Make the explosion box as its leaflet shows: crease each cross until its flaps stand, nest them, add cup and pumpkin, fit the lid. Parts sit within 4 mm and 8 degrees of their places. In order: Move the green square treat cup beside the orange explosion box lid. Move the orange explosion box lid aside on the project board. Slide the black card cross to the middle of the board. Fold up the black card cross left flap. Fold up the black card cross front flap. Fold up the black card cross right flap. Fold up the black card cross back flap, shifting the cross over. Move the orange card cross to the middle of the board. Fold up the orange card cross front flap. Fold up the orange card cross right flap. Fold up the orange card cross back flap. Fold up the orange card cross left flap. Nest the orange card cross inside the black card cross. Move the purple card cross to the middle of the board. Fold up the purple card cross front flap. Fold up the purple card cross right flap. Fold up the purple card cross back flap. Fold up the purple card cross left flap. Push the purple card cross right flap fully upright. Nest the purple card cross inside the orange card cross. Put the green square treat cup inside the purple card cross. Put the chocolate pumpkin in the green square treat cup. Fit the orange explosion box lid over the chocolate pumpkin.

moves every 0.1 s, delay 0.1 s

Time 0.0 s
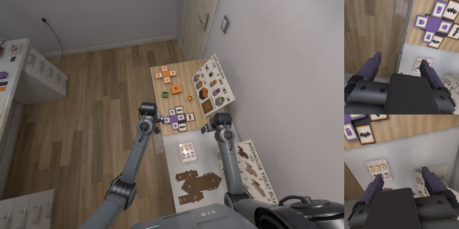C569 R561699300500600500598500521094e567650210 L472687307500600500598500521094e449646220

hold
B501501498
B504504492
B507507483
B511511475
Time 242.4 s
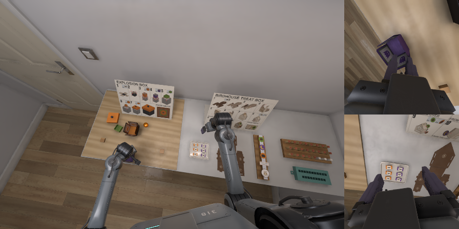C569 R564701301500600500598500519094e568652211 L430727265481598495580519557022e425648184

L510500493495536506500e466489515
L509500494495535505500
L508504495496528504500
L504508497497519502500
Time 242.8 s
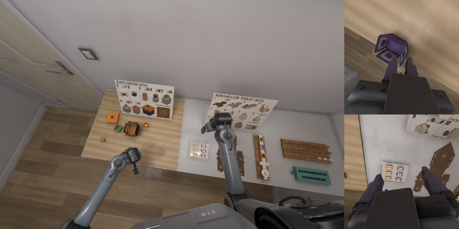C569 R564701301500600500598500519094e568652211 L435727262469595503595531499022e407642192

L499511499499509501500
L496513500
L497509500500500500500
hold
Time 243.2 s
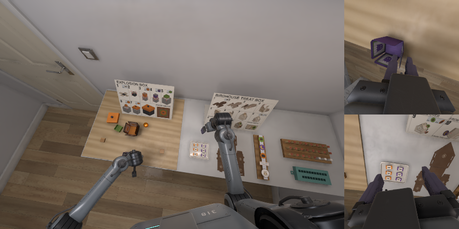C569 R564701301500600500598500519094e568652211 L434732261468595505594533487022e403641196

hold
hold
hold
L500500501500500499478
L499500502499500498500
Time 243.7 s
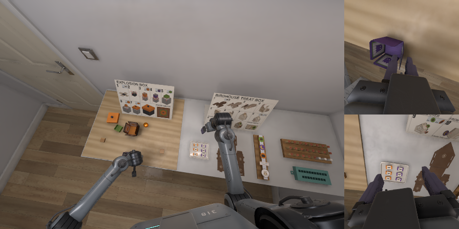C569 R564701301500600500598500519094e568652211 L434732261469595505594532487022e403641196

hold
hold
hold
L500498500
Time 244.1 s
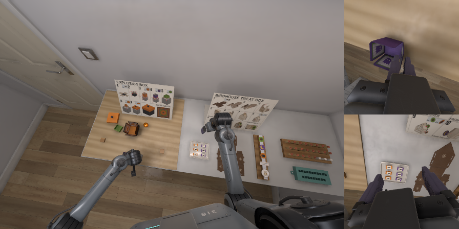C569 R564701301500600500598500519094e568652211 L434732262470595504594531487001e404641196

L501491500
L501481500
L501469501
L500460502500502500500
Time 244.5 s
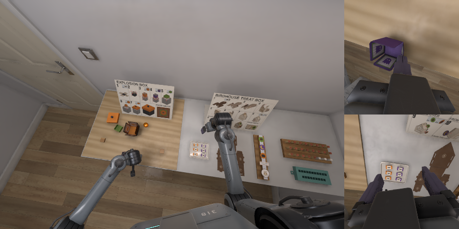C569 R563701301500600500598500519094e568652211 L434724262470595504594530487000e408642190

L496458509500510500500
L493462518500519501500
L491475527500528501500
L491490531500533500500
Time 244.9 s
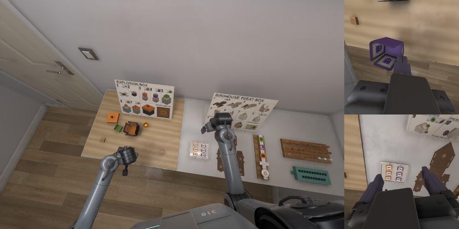C569 R564701301500600500598500519094e568652211 L432709269472595512587530462000e414645186

L489498533500534501500e457482534
L490499533500534500500
L490500531500535500500
L492501530500535500500
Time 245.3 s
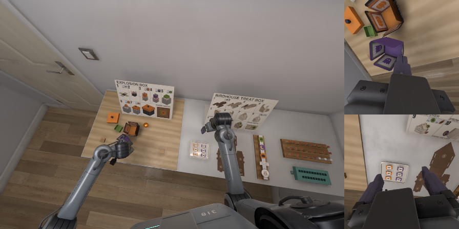C569 R563701302500600500598500519094e568652211 L428708282480595523561531427000e401639197

L491500530500535499500
L492499531500534499500
L492499529500532499500
L494500526500530499500
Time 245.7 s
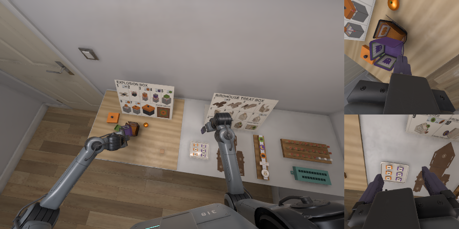C569 R563701301500600500598500519094e568652211 L425708295494595530517531406000e389629208

L495500520501524500500
L496500514501516500500
L498500507500508500500
hold
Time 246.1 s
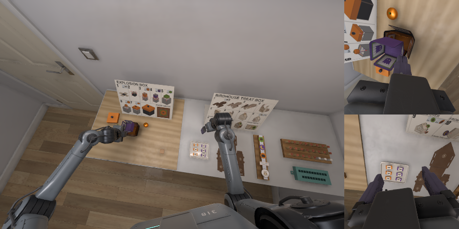C569 R563701302500600500598500519094e568652211 L422708303504595531486531406000e386625215

hold
L500500499500500500500
L500501500
L499507500500501500500
L499515500500502500500
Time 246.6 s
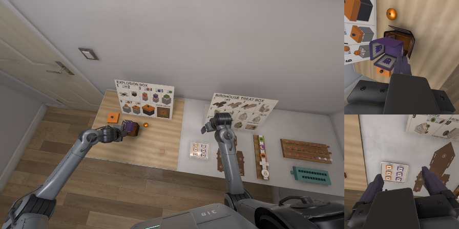C569 R564701301500600500598500519094e568652211 L423709303505595530485531406000e386625215

L499523499
L500528500
L501530500
L500528500500500500500
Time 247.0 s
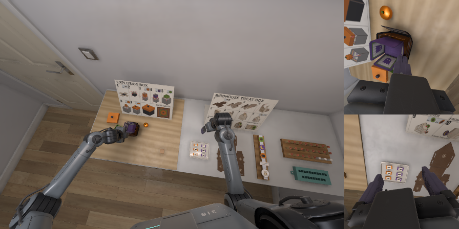C569 R564701301500600500598500519094e568652211 L422721303505595530484531406000e390628216

L500522501497500500500
L500515504494500501500
L501510506492500502500
L501510504490500502500
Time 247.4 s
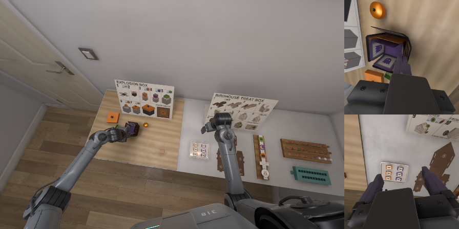C569 R564701302500600500598500519094e568652211 L422728304504597524484525404000e394630220

L501507504489500502500
L501503506489500502500
L501501506491500501500
L501500503493500501500
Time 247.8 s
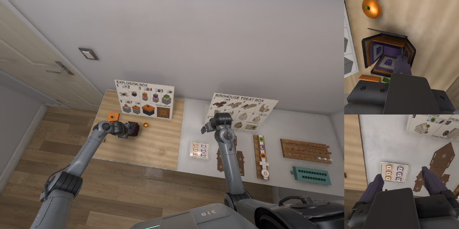C569 R564701302500600500598500519094e568652211 L423731307502600507483508402000e404631235

L500499501495500501500
hold
L500500500
hold
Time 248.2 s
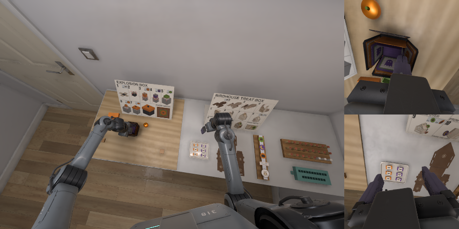C569 R564701301500600500598500519094e568652211 L423731307501600503483503402000e406630238

L500500500500500500510
L500500500500500500508
hold
hold
L500499500
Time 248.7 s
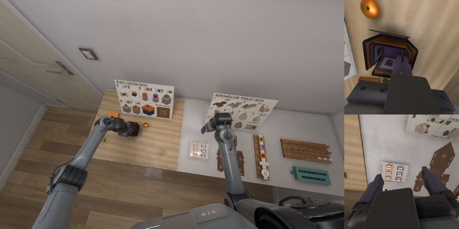C569 R564701301500600500598500519094e568652211 L423731307501600503483503402009e406630238

L500494500
L499488499
L499485499
L500486500
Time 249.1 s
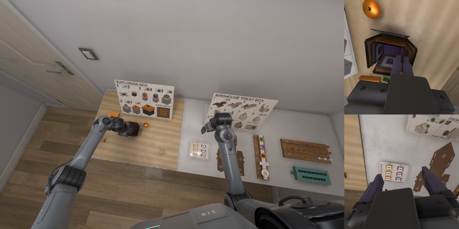C569 R564701301500600500598500519094e568652211 L423728307501600503483503402006e404630237

L501492500
hold
hold
L500500500
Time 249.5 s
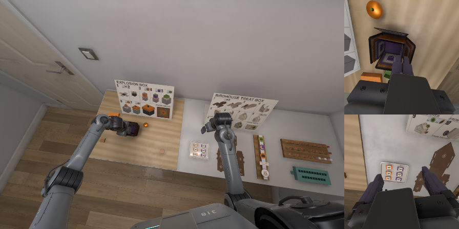C569 R564701301500600500598500519094e568652211 L423724306501600503483503401006e403629237

L500499500
L500496500
L500494500
hold
L500499500
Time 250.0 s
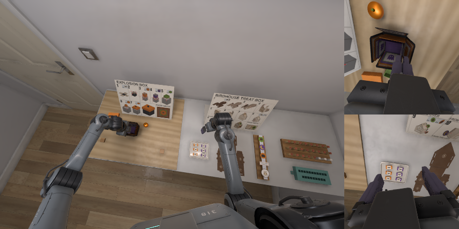C569 R564701301500600500598500519094e568652211 L423723306501600503483503402006e402629236

hold
hold
B501501496
B505503483
B510506467
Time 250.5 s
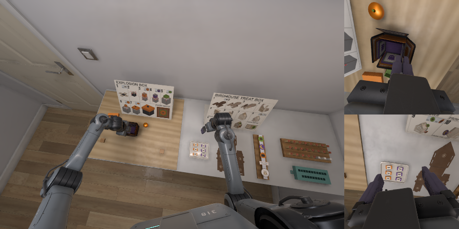C569 R564701301500600500598500519094e568652211 L423723307501600503482503402006e402629236

L500499502 B514509452
B517511441
B519512435
B519512435
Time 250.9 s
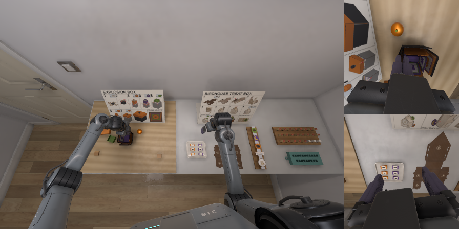C569 R562702299500600500598500518094e567653209 L422724306501600503482503402006e400630233

B518511441
B515509451
B510506465
B505503482
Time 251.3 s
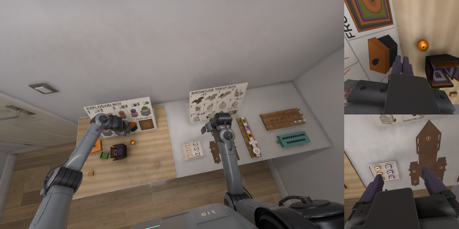C569 R564701296500600500598500518094e568652206 L424723303501600503482503402006e403629233

hold
hold
hold
hold
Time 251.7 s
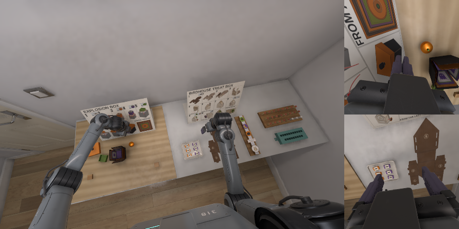C569 R559701298500600500598500520094e565652208 L419723302501600503484503401006e399629231

L499500499500500500506
L493500494
L486500487
L477500478499499500500
L471501471
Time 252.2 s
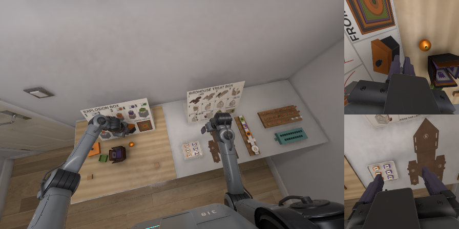C569 R559701298500600500598500520094e565652208 L414723298501600503484503401012e394629226

L466501467500499500500
L464501465500498500500
L463500465499498500500
L464501465
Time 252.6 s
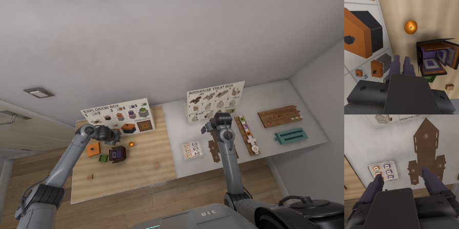C569 R559701298500600500598500520094e565652208 L401723285500600502487502401012e386626216

L463501465499499500500
L463501464499498500500
L463500465
L464502466500499500500
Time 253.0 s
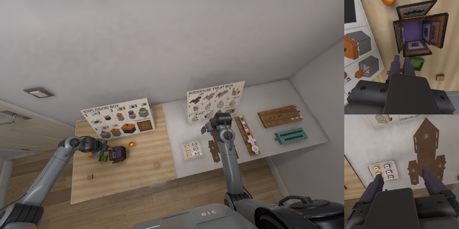C569 R559701298500600500598500520094e565652208 L383724268500600501489501401012e375618200

L470511471499499500500
L478520478499499500500
L490523489
L497520496
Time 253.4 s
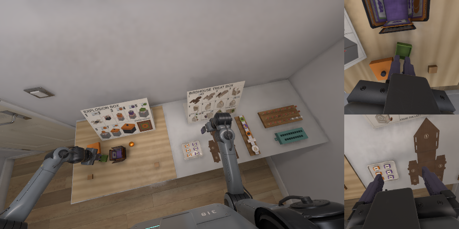C569 R559701298500600500598500520094e565652208 L372728257500600500490500401012e374616196

L500512501
hold
hold
hold
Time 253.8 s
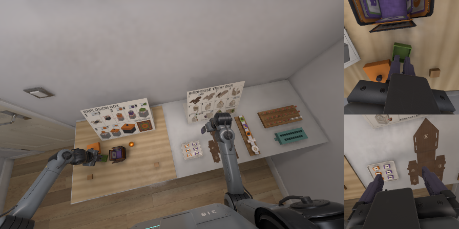C569 R559701298500600500598500520094e565652208 L371734256500600500490500400012e376619197

L501507500
L501513501
L501518501500501500500
L500519502
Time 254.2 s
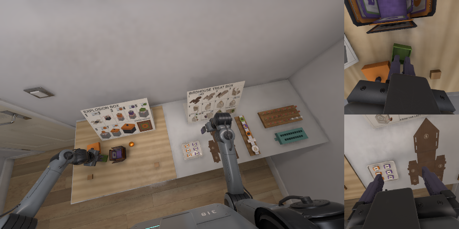C569 R559701298500600500598500520094e565652208 L372737256500600500490500401012e377620198

L500518501
L500514500
L500508499
hold
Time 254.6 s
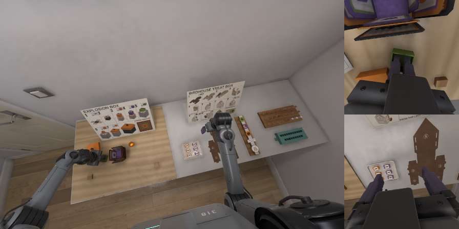C569 R559701298500600500598500520094e565652208 L371745256500600500489500401012e381625202

hold
hold
L500500500500500500522
hold
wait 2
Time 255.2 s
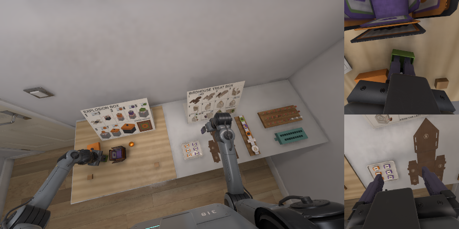C569 R559701298500600500598500520094e565652208 L372745256500600500489500401012e381625202

hold
hold
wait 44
L500498500
L500491500
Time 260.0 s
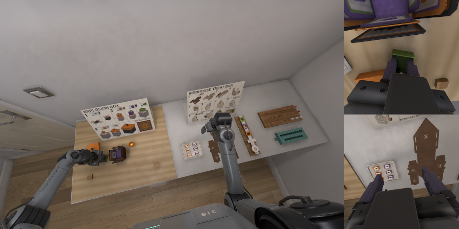C569 R559701298500600500598500520094e565652208 L372745256500600500489500401026e381625202

L499482500
L499471500
L502462500500499500500
L511459503500496500500
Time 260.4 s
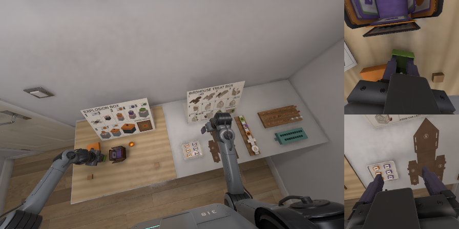C569 R559701298500600500598500520094e565652208 L372735256500600500489500401026e375618197

L522463505500493500500
L535477508500489499500
L543491510499486499500
L547498511499486499500
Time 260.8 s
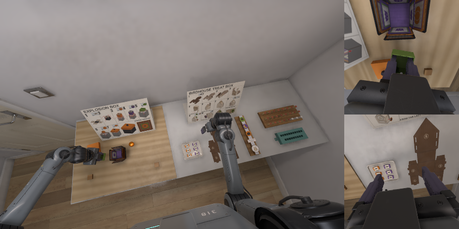C569 R559702298500600500598500520094e565652208 L383722259500600500503500400026e374617195

L543499511500487500500
L532500508500490500500
L522501505500493500500
L511500503500496500500
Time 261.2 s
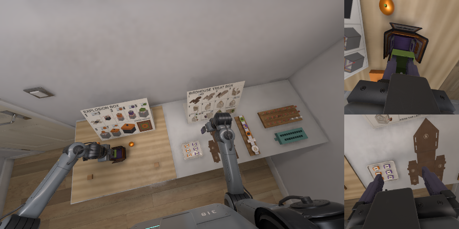C569 R559701298500600500598500520094e565652208 L398721263500600500519500402026e378622197

hold
hold
hold
hold
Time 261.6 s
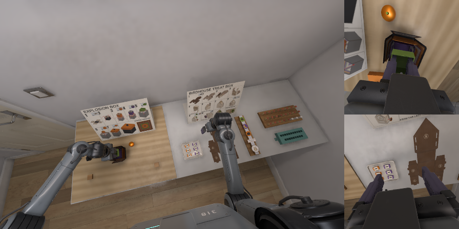C569 R559701298500600500598500520094e565652208 L401721264500600500522500402026e379624198

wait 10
L500502500
L500510500500501500500
L501519500500502500500
L501528500
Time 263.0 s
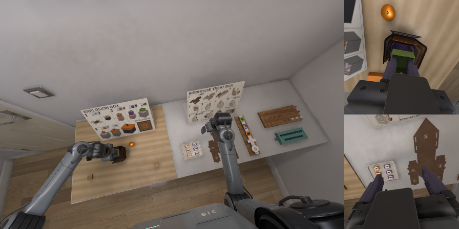C569 R559701298500600500598500520094e565652208 L401725264500600500521500402026e381625199

L500533501
L500533500
L500529500
L500522500
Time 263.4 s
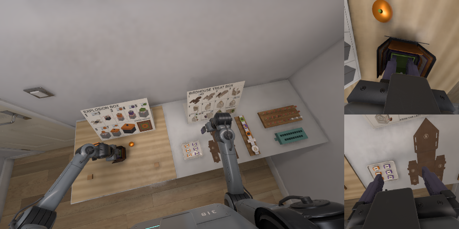C569 R559701298500600500598500520094e565652208 L401737264500600500521500402026e385629201

L500515500
L500508500
hold
hold
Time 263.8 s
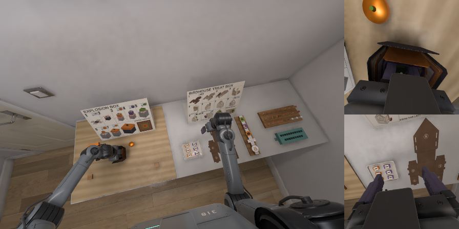C569 R559701298500600500598500520094e565652208 L401744264500600500521500402026e388631202

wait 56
L500500500500500500494
hold
L500500500500500500493
L500500500500500500504
